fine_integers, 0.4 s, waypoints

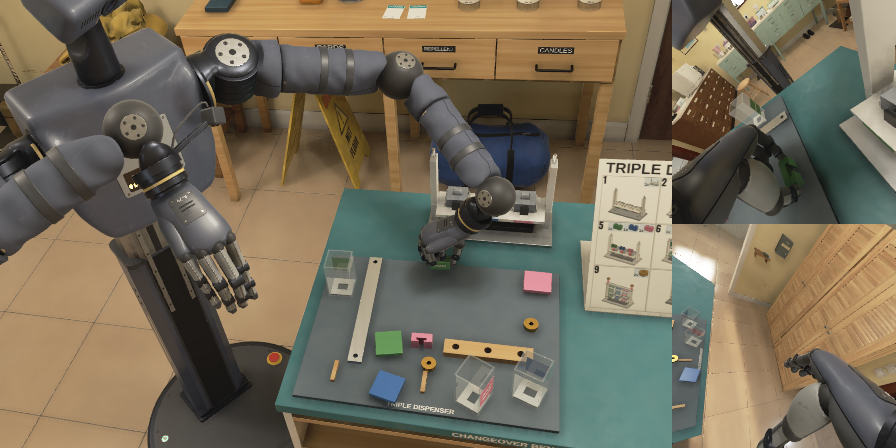R 484 -58 445, 0 0 -100, 100 0 0, 96, tips 15 -12 123, 21 106 124, 4 106 125, -13 107 122, -28 104 102. L 425 410 52, 0 0 -100, 75 66 0, 20, tips 16 -22 124, 14 -71 125, 7 -43 66, -10 -40 59, -21 -41 53. Base. Camera 1115 -275 1123, -60 39 -70, 63 77 -12
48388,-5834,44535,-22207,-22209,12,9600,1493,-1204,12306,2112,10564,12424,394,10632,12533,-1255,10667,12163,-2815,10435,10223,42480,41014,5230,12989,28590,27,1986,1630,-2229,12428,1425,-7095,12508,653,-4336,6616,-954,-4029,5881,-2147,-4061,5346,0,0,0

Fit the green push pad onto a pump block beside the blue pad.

48342,-5789,44539,-22216,-22199,8,9600,1492,-1200,12307,2112,10562,12425,393,10631,12533,-1256,10666,12164,-2816,10434,10224,42480,41014,7230,12993,28612,4,497,1620,-3810,12033,1677,-5402,12118,654,-4436,6327,-1052,-4200,5623,-2152,-4184,5086,0,3,-2
